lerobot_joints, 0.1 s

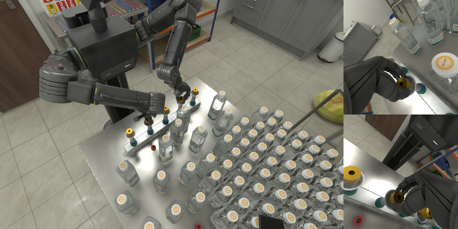R joints 118 14 -124 86 148 -80 -119, 447 -40 172, 14 -3 -99, -97 20 -14, 21, tips 12 22 104, 20 57 105, 5 56 105, -8 34 53, -18 33 49. L joints 136 19 -140 115 108 -75 149, 449 159 171, -3 -13 -99, -20 -97 14, 22, tips 12 -21 104, 20 -56 105, 5 -56 105, -8 -33 55, -18 -33 50. Torso joints 685. Base. Camera 831 -242 823, -43 38 -82, 64 77 3
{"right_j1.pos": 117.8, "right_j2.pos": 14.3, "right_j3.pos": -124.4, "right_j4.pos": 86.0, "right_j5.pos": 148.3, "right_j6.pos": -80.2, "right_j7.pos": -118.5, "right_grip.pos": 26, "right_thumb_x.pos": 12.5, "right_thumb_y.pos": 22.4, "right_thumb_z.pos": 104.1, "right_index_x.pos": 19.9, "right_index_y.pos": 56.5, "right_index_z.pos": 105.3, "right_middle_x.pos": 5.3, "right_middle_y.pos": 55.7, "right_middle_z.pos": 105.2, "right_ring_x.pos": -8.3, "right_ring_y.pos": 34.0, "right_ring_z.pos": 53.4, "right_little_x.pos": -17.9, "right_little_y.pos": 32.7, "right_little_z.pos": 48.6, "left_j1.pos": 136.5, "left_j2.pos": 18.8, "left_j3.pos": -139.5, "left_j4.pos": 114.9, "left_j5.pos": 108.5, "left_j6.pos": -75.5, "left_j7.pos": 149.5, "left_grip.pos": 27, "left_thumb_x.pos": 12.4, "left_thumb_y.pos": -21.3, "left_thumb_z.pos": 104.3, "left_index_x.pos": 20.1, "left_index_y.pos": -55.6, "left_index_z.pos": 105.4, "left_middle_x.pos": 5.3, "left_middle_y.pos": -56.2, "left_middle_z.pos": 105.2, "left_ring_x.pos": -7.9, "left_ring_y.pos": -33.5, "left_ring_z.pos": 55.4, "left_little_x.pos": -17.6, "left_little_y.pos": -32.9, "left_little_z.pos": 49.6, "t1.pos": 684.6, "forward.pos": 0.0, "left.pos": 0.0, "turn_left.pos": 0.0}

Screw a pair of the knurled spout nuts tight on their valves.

{"right_j1.pos": 118.4, "right_j2.pos": 21.4, "right_j3.pos": -124.1, "right_j4.pos": 92.5, "right_j5.pos": 148.6, "right_j6.pos": -66.6, "right_j7.pos": -93.2, "right_grip.pos": 8, "right_thumb_x.pos": 13.7, "right_thumb_y.pos": 35.4, "right_thumb_z.pos": 100.7, "right_index_x.pos": 18.8, "right_index_y.pos": 49.8, "right_index_z.pos": 103.5, "right_middle_x.pos": 5.3, "right_middle_y.pos": 47.7, "right_middle_z.pos": 102.2, "right_ring_x.pos": -8.3, "right_ring_y.pos": 34.0, "right_ring_z.pos": 51.4, "right_little_x.pos": -16.9, "right_little_y.pos": 32.7, "right_little_z.pos": 46.6, "left_j1.pos": 138.6, "left_j2.pos": 24.3, "left_j3.pos": -139.7, "left_j4.pos": 122.9, "left_j5.pos": 93.8, "left_j6.pos": -68.0, "left_j7.pos": 131.0, "left_grip.pos": 8, "left_thumb_x.pos": 13.4, "left_thumb_y.pos": -32.0, "left_thumb_z.pos": 101.5, "left_index_x.pos": 19.3, "left_index_y.pos": -52.4, "left_index_z.pos": 104.0, "left_middle_x.pos": 4.7, "left_middle_y.pos": -50.8, "left_middle_z.pos": 103.3, "left_ring_x.pos": -7.9, "left_ring_y.pos": -33.5, "left_ring_z.pos": 52.4, "left_little_x.pos": -17.6, "left_little_y.pos": -32.9, "left_little_z.pos": 47.7, "t1.pos": 685.5, "forward.pos": 0.1, "left.pos": -0.2, "turn_left.pos": 0.0}
